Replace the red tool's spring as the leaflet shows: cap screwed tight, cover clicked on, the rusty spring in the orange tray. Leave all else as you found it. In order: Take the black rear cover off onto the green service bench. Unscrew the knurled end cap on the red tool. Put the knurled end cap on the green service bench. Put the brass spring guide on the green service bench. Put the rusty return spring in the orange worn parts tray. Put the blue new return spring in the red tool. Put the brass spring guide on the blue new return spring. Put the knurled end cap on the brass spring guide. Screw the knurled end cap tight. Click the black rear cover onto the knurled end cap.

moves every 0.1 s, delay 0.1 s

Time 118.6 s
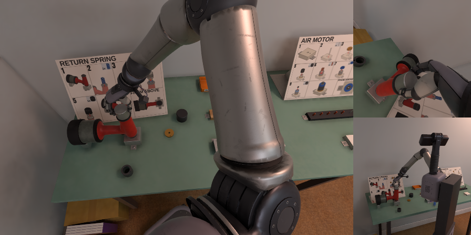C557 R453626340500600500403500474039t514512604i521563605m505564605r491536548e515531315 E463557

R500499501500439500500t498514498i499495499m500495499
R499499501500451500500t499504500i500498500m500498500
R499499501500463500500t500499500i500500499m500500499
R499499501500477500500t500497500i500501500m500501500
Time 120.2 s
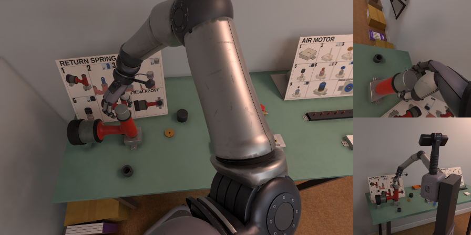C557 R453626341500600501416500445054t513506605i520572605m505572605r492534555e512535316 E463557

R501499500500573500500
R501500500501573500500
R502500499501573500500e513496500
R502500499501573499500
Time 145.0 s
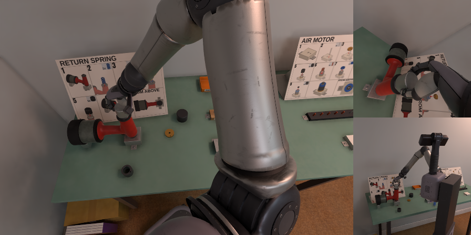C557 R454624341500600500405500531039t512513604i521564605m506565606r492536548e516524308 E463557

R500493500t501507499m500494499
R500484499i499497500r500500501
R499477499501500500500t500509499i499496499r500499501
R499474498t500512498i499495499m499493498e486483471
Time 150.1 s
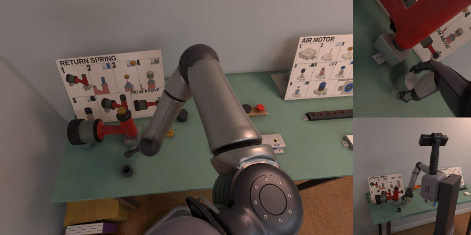C557 R476674332503600500489500599057t513504605i520574605m505575606r492534555e514568329 E463557

R499480499t500495500i500505500m500504500
R499470499
R499466499t500496500i500504500m500504500
R499468499
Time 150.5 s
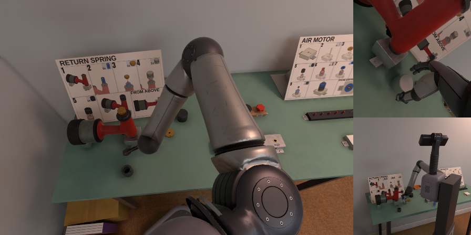C557 R476667332503600500489500599065t513500605i520578605m505578606r492534555e516564329 E463557

R499474499
R499484499
hold
hold
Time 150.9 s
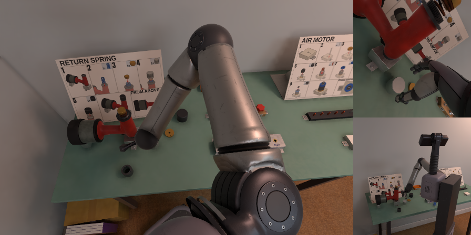C557 R475660332503600500489500599069t513499605i520580605m505580606r492534555e519557328 E463557

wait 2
Rm500499499
Rt500498500i498503500m500487497
Rt500494499i496506499m499469486
Rt500492499i494507499m500461467
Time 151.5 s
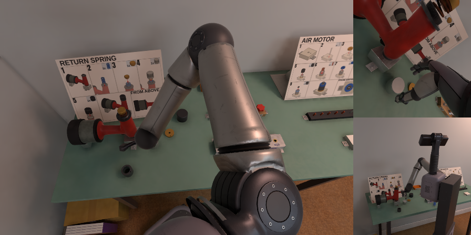C557 R475659332503600500489500599067t513497605i519582605m505572604r492534555e519556328 E463557

Rt500493499i495506499m501472463
Rm501487476
hold
Rm500499495
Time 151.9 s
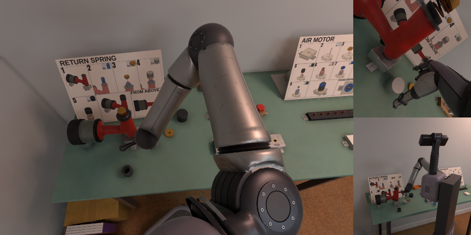C557 R475659332503600500489500599060t513490603i513588604m505537567r492534555e519556328 E463557

hold
R499494500500500503500t500502500i499500500
R496484502499500508500
R494473505499499513500t500507502i500497501m500500499e533488500
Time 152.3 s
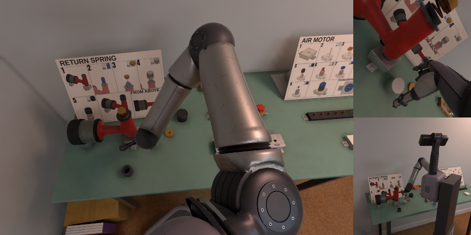C557 R475659332501600500489500599058t513491603i513587604m505536563r492534555e519556328 E463557

R492464507498499517500t500513503i500489503m500500498r500500499e545486499
R491459508498499520500t500504501i500495501m500500499r500500501
R490456509497499522500t500508501i500493502r499500500
R489456508497499522500t500518500i501484501m500500498r500500498
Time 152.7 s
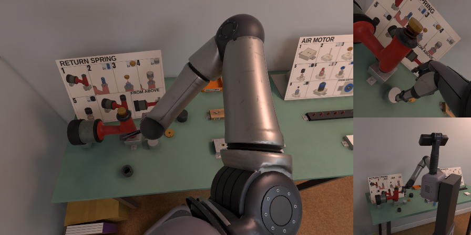C557 R472648335482598498488500599046t513499606i513579607m505537562r492534555e532552328 E463557

R489456508497499522500t500500499i500502499m500500501r500500501
R489456509497500522500t500496499i500506498r500500501
R489456509497500522500t500493499i500508498
R489456509497499522500t500500499i500501499
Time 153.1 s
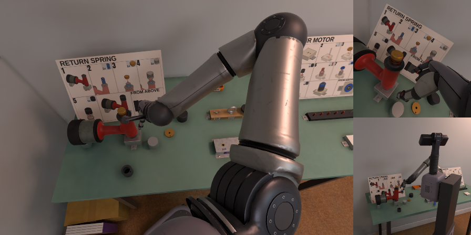C557 R468633338458591494487500599042t513503605i513578606m505536562r491534555e548550324 E463557

R489458508497499522500t500501499i500497499
R490462507498499520500t500502500i500497500
R492470506498500516500t500503500i500496500
R494479504499500511500t500507500i500492500m500500499
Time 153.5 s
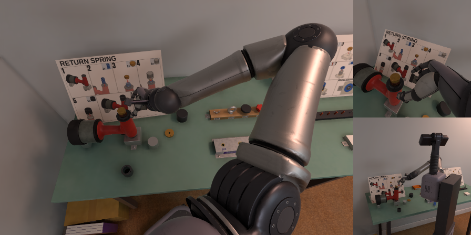C557 R464619341438578492486500599039t513504605i513576605m505536563r491534555e560552320 E463557

R497488502t501522498i501478498m500500498r500500498
Rt500504500i500495500m500500499r501500500
R499498500500500501500t500495500i500506500m500500501
Rt499489500r500500501
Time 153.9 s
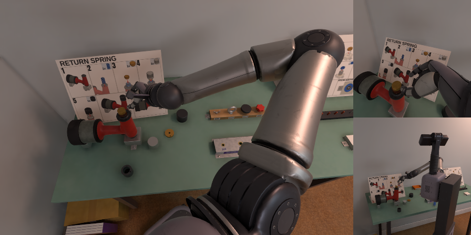C557 R463615342433573491486500599021t513516604i513563605m505536561r492534555e564554319 E463557

hold
hold
Rt500499500
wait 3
R493508497t500503500i500498500
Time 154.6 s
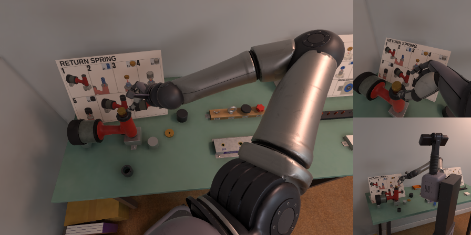C557 R463615342432573491486500599035t513507604i513572605m505537563r492534555e564554319 E463557

R486516495t500507500i500493500m500500499r500500499
R482521494499500499500t500505500i500495500m501500500r500500501
R481520495t500504500m500500499r501500500
R483517496498501500500t500508499i500493499m500500498r500500499
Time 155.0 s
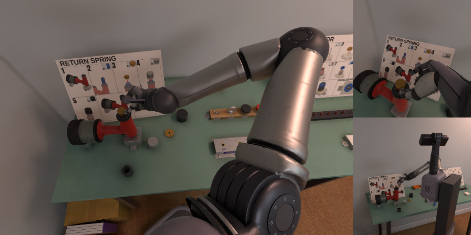C557 R459620341433573491487500599027t513512604i513567605m506537562r492534555e559555321 E463557

R485515496t500504500i500495500m499500500r499500500
R490510498t500504500i500495500m500500501r499500500
Rt500503501i500496501r500500501
R498501499501500500500i500496500
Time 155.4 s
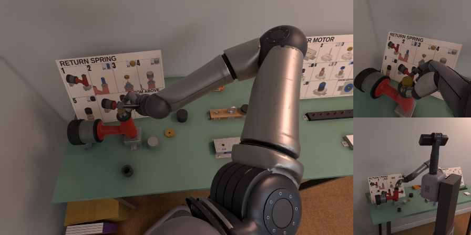C557 R455625340433573490487502599019t513517604i513561605m505536562r491534555e552556325 E463557

Rt500504500i500495500
R500499498501499500500t500505500i500494500
R499499499501499500500t500506500i499500500
R499499499501499500500t500504499i500495499
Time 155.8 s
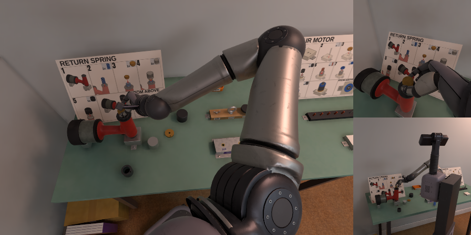C557 R455625340433573490487501599014t513520605i513558606m505536562r492534556e552556325 E463557

Rt500509498i501490497m500500498r500500498
R500500499t501513496i503484495m500500497
Rr500500497
Rt501515496i502485496m500500497
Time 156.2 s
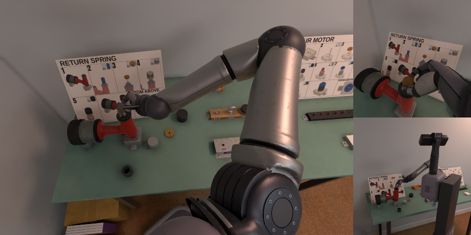C557 R454625340433573491486500599013t513521605i513557605m505537560r492534554e552556325 E463557

Rr500500498
R499497499m500500497r500500498e503502499
R499492499
R499486499m500500497r500500498
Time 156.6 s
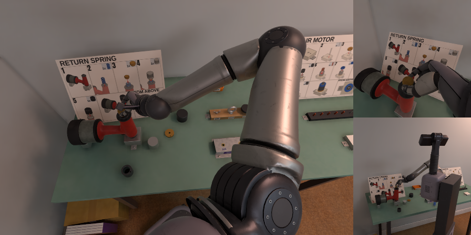C557 R455625340433573490486500599012t513522605i513557605m505537557r492534551e552556325 E463557

R500483499
R500485498m500500498r500500498
R500490498
hold
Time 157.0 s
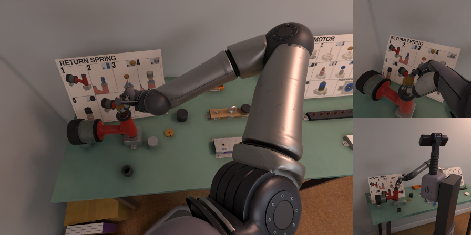C557 R455620340433573491486500599012t512522605i513557605m506537554r492534549e553554324 E463557

Rm500501499r500501498
hold
hold
R490496491
R481494481t502515496m500500499r500501500
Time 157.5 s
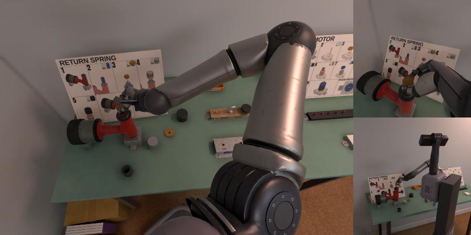C557 R455619340433573491486500599013t512522605i513557605m505538553r492535547e554553323 E463557

R468498469
R461506461
R459522460
R462537463
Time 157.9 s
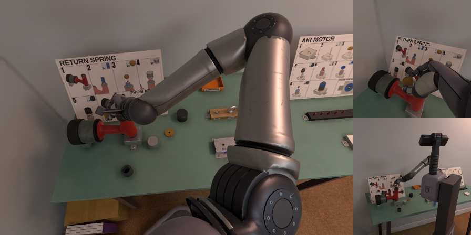C557 R445619331433574491486500599013t513522605i513557605m506538552r492536547e543551326 E463557

R468550469e442536510
R474558475
R479563480
R482565484500500501500
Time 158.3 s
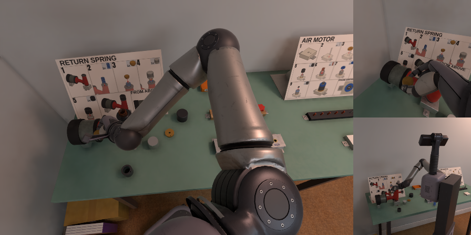C557 R434636321433574491486500599013t513522605i513556605m506538552r492536547e523560329 E463557

R484567486
R486566487
R487562488
R489554489
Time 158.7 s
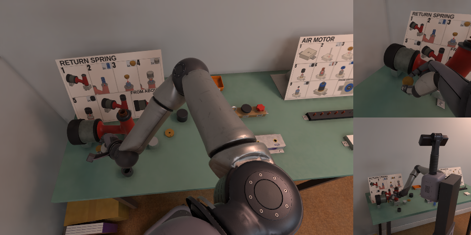C557 R429658317432573491486500599013t513522605i513556605m506538552r492536547e510576328 E463557

R492543491499500501500
R495532494e493528491
R498525497
R500519499500500500500
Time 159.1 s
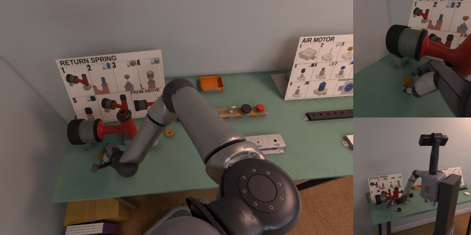C557 R426672315432572490486501599013t513522605i513556605m506538552r492536547e504589325 E463557

R500513499
R500507499t500511497i501489497
Rt500504499i500496499
Rt500499500i500501500
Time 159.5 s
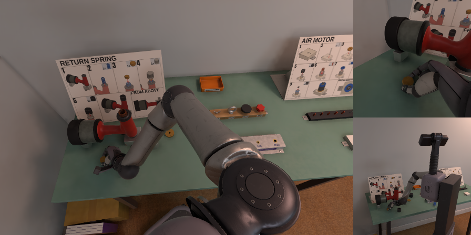C557 R426677315432572490486501599013t513521605i512557605m506538552r492536547e503593323 E463557

Rt500498500i500502500
Rt500497500i500503500
Rt500496500i500504500
Rt500494500i501506500m500499504r500499504
Rm500499505r500498505
Ri500503500m500501506r500498505
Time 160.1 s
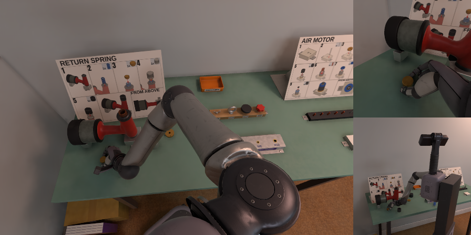C557 R426677315432573490486501599021t513516605i512562605m506537553r492535548e503594323 E463557

Rt500499500m500500505r500499504
Rm500500505r500500503
hold
hold
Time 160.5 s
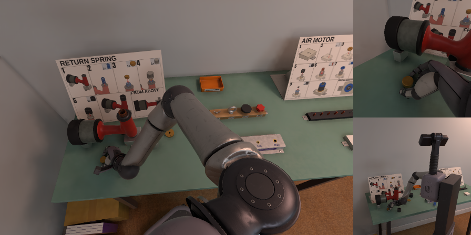C557 R426677315432573490486501599025t513513605i513565605m506537560r492534554e503594323 E463557

R504490500t500499500i500501500r500500501
R509480501t500498500i500503500
R513472501
R514468501t500497500
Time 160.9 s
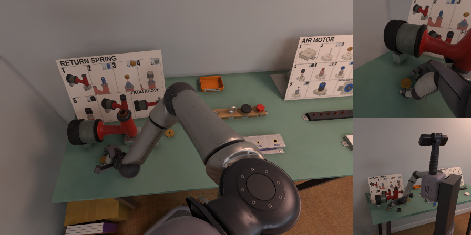C557 R428673315432573490486501599027t513512605i513567605m506537562r492534555e505592324 E463557

R513465501t500498500i500501500
R512460502t500498500i500501500
R511451501i500501500
R511442502t500499500i500502500
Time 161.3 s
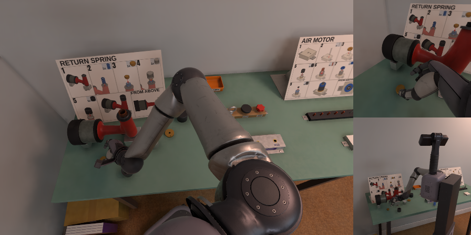C557 R432662316432573490486501599030t513510605i512568605m506537562r492534555e510583328 E463557

R511435501t500499500e529454507
R512431502501500499500t500498500i500502500
R513430503
R516431506t500498500i500502500
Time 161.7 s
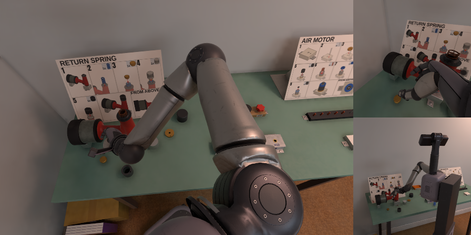C557 R436641317432573490487501599032t513509605i512570605m506537562r492534555e518568330 E463557

R522437514
R529444523
R537458533e573482487
R542472541
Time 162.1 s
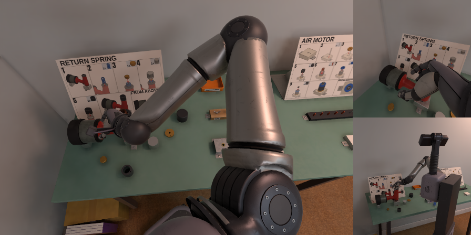C557 R444620323433573491487500599034t513507605i512572605m506537562r492534555e534553328 E463557

R542487544
R540499543
R532505535
R523507526
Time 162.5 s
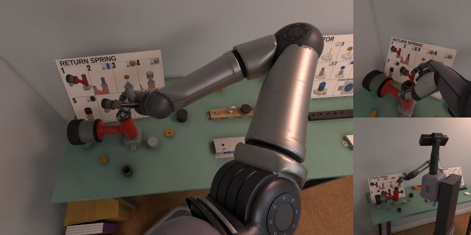C557 R458616337432573491486500599034t513507605i512572605m506537562r492534555e556553322 E463557

R513505516
hold
R502501502
hold
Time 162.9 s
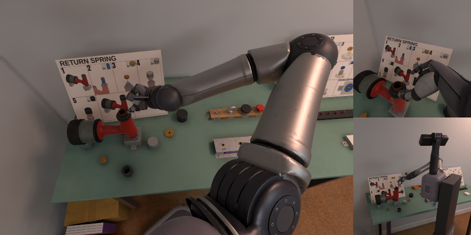C557 R462618342432573490486500599034t513507605i512572605m506537562r492534555e564557320 E463557

hold
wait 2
R493508499t500501500i500498500
R486517497t500506500i500494500m500500499r500500499
R482522496t500504500i500495500m500500501r500500501
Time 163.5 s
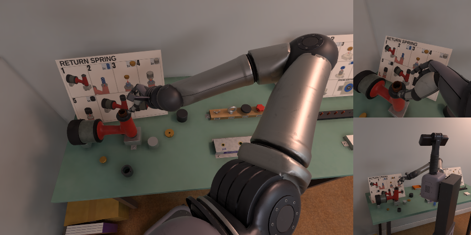C557 R462618342432573491486500599034t513507605i512571605m506537562r492534555e563557320 E463557

R482521496t500504500i500496500r500500501
R483518496499501500500i500497500m500500501r500500501
R486515497t501506499i501493499m500500498r500500498
R490510497t500504500i500495500m500500499r500500499
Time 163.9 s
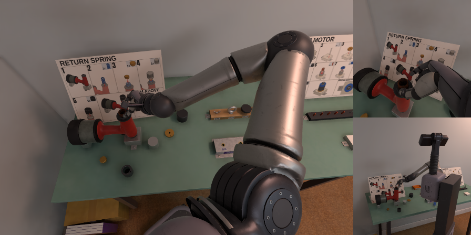C557 R457625341433573491487500599027t513512605i512566605m506537563r492534556e555558324 E463557

Rt500504500i500495500
Rt500504500i500497500m500500501
R499500499501499500500t500504500i500495500
Rt500504500
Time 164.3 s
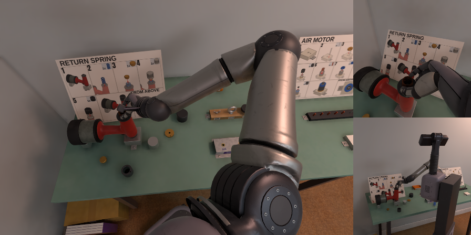C557 R454628341432573491487501599019t513517605i513560605m506537562r492534555e551559326 E463557

Rt500504500i500496500
R500499500501499500500t500502500i500498500
Rt500507498i501493498m500500499r500500499
Rt501513497i502488497m500500497r500500497
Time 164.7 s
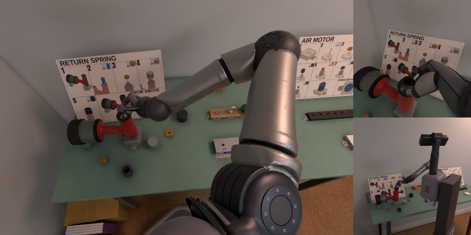C557 R454628341433573491486500599015t513519605i513557606m506537562r492534555e551559326 E463557

R499500499t501514496i502487496
Rt501514496i502486496m500500497
Rm500500497r500500498
R499495499r500500498
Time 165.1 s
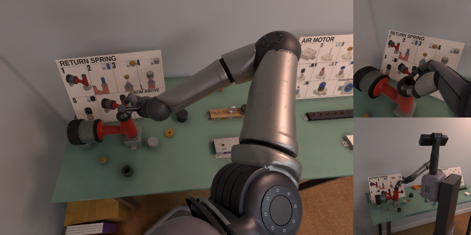C557 R454628341433573491486500599013t513521604i513556605m506537559r492534552e552559326 E463557

R500487499m500500497r500500498
R500479499
R500474498m500500498r500501498e508489494
R499473498m500500498
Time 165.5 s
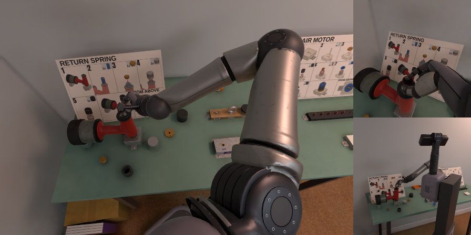C557 R454625341433573491486500599013t513521604i513556605m506537556r492534550e552557325 E463557

R499474499
R499480499m500501498r500501498
R500487499
hold
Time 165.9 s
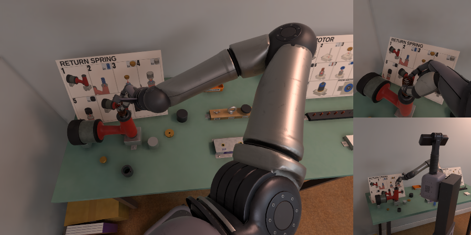C557 R454617341433573491486500599013t513521604i513556605m506537554r492535548e555553323 E463557

hold
R499499499
hold
R500500500500501500500
R509500506500503500500
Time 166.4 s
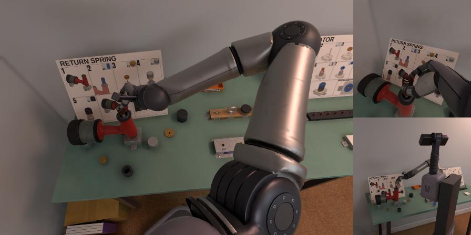C557 R454616341433573491486500599013t513521604i513556605m506538553r492535547e555553323 E463557

R519500514500507500500
R532500524500511501500
R542502532500514501500
R548505536500515502500
